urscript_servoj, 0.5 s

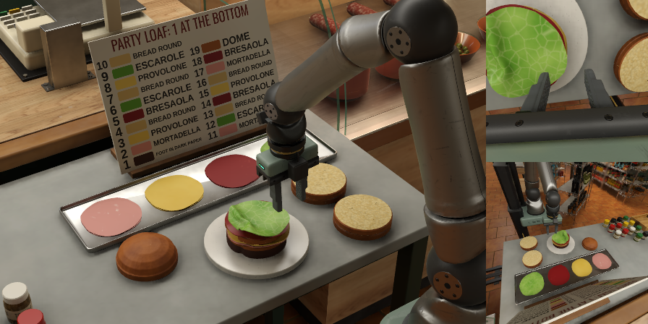R joints 74 14 -8 123 -3 43 12, 90 -397 108, -7 -1 -100, -100 1 7, 44. Torso joints 512. Camera 820 605 1070, -43 -69 -58, -84 53 -1
servoj([1.2840, 0.2521, -0.1340, 2.1523, -0.0596, 0.7451, 0.2057])
rq_move(152)
set_torso([0.512])

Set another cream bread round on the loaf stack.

servoj([1.3643, 0.2428, -0.2501, 2.2859, -0.1816, 0.6161, 0.1160])
